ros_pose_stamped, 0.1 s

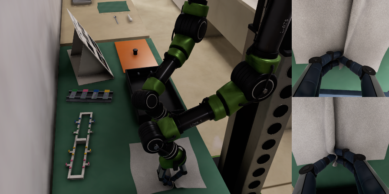R 341 61 16, 3 0 -100, 100 -5 3, 0, tips 0 -19 142, 12 -5 143, -12 -5 143. L 356 243 17, 0 0 -100, -100 5 0, 0, tips 0 5 139, 12 -5 144, -12 -6 143. Base. Camera 589 844 864, -19 -78 -60, -97 23 0
right_pose: {position: {x: 0.3410, y: 0.0610, z: 0.0159}, orientation: {x: 0.724, y: 0.689, z: 0.010, w: 0.013}}
right_gripper: {position: 0.0000}
right_thumb: {thumb_x: 0.0000, thumb_y: -0.0189, thumb_z: 0.1420}
right_index: {index_x: 0.0115, index_y: -0.0053, index_z: 0.1435}
right_middle: {middle_x: -0.0115, middle_y: -0.0055, middle_z: 0.1425}
left_pose: {position: {x: 0.3563, y: 0.2431, z: 0.0173}, orientation: {x: -0.690, y: 0.724, z: 0.000, w: 0.001}}
left_gripper: {position: 0.0000}
left_thumb: {thumb_x: 0.0000, thumb_y: 0.0054, thumb_z: 0.1395}
left_index: {index_x: 0.0115, index_y: -0.0049, index_z: 0.1436}
left_middle: {middle_x: -0.0115, middle_y: -0.0061, middle_z: 0.1434}
base: {forward: 0.0000, left: 0.0000, turn_left: 0.000}

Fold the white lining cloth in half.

right_pose: {position: {x: 0.3417, y: 0.0606, z: 0.0182}, orientation: {x: 0.724, y: 0.689, z: 0.010, w: 0.014}}
right_thumb: {thumb_x: 0.0000, thumb_y: 0.0068, thumb_z: 0.1293}
right_index: {index_x: 0.0115, index_y: -0.0247, index_z: 0.1311}
right_middle: {middle_x: -0.0115, middle_y: -0.0216, middle_z: 0.1323}
left_pose: {position: {x: 0.3553, y: 0.2441, z: 0.0196}, orientation: {x: -0.690, y: 0.724, z: 0.000, w: 0.000}}
left_thumb: {thumb_x: 0.0000, thumb_y: -0.0136, thumb_z: 0.1284}
left_index: {index_x: 0.0115, index_y: 0.0142, index_z: 0.1333}
left_middle: {middle_x: -0.0115, middle_y: 0.0118, middle_z: 0.1345}
base: {forward: 0.0000, left: 0.0001, turn_left: 0.000}
